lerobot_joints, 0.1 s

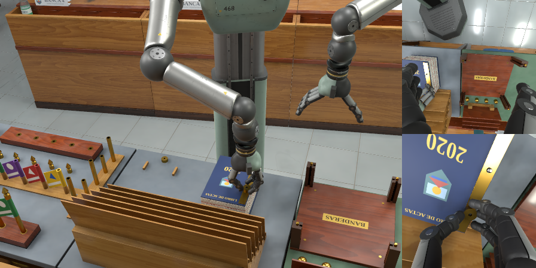R joints 71 14 -98 76 -73 -15 56, 524 -45 117, 1 0 -100, -8 100 0, 19, tips 0 -17 145, 23 9 145, 0 20 148, -23 9 145. L joints 108 49 -115 124 -72 5 51, 427 225 303, -2 -4 -100, 38 92 -4, 126, tips 0 93 134, 23 -90 136, 0 -91 136, -23 -91 136. Torso joints 892. Base. Camera 1560 -166 1165, -78 -1 -62, 4 100 -6
{"right_j1.pos": 71.1, "right_j2.pos": 13.6, "right_j3.pos": -97.6, "right_j4.pos": 75.5, "right_j5.pos": -73.1, "right_j6.pos": -15.2, "right_j7.pos": 56.3, "right_grip.pos": 15, "right_thumb_x.pos": 0.0, "right_thumb_y.pos": -16.9, "right_thumb_z.pos": 145.0, "right_index_x.pos": 23.0, "right_index_y.pos": 8.8, "right_index_z.pos": 144.6, "right_middle_x.pos": 0.0, "right_middle_y.pos": 20.1, "right_middle_z.pos": 147.9, "right_ring_x.pos": -23.0, "right_ring_y.pos": 8.9, "right_ring_z.pos": 144.6, "left_j1.pos": 107.7, "left_j2.pos": 49.3, "left_j3.pos": -115.1, "left_j4.pos": 124.5, "left_j5.pos": -72.5, "left_j6.pos": 4.6, "left_j7.pos": 50.7, "left_grip.pos": 100, "left_thumb_x.pos": 0.0, "left_thumb_y.pos": 92.6, "left_thumb_z.pos": 134.2, "left_index_x.pos": 23.0, "left_index_y.pos": -90.4, "left_index_z.pos": 135.9, "left_middle_x.pos": 0.0, "left_middle_y.pos": -90.7, "left_middle_z.pos": 135.8, "left_ring_x.pos": -23.0, "left_ring_y.pos": -90.6, "left_ring_z.pos": 135.5, "t1.pos": 892.3, "forward.pos": 0.0, "left.pos": 0.0, "turn_left.pos": 0.0}

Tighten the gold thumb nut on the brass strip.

{"right_j1.pos": 71.9, "right_j2.pos": 13.4, "right_j3.pos": -98.9, "right_j4.pos": 75.7, "right_j5.pos": -72.3, "right_j6.pos": -14.2, "right_j7.pos": 48.8, "right_grip.pos": 4, "right_thumb_x.pos": 0.0, "right_thumb_y.pos": -17.9, "right_thumb_z.pos": 145.0, "right_index_x.pos": 23.0, "right_index_y.pos": 9.1, "right_index_z.pos": 145.3, "right_middle_x.pos": 0.0, "right_middle_y.pos": 19.1, "right_middle_z.pos": 147.9, "right_ring_x.pos": -23.0, "right_ring_y.pos": 8.5, "right_ring_z.pos": 144.9, "left_j1.pos": 107.7, "left_j2.pos": 49.3, "left_j3.pos": -115.1, "left_j4.pos": 124.5, "left_j5.pos": -72.5, "left_j6.pos": 4.6, "left_j7.pos": 50.7, "left_grip.pos": 100, "left_thumb_x.pos": 0.0, "left_thumb_y.pos": 92.7, "left_thumb_z.pos": 134.3, "left_index_x.pos": 23.0, "left_index_y.pos": -90.3, "left_index_z.pos": 135.9, "left_middle_x.pos": 0.0, "left_middle_y.pos": -90.2, "left_middle_z.pos": 136.4, "left_ring_x.pos": -23.0, "left_ring_y.pos": -90.5, "left_ring_z.pos": 135.6, "t1.pos": 892.3, "forward.pos": 0.0, "left.pos": 0.0, "turn_left.pos": 0.0}
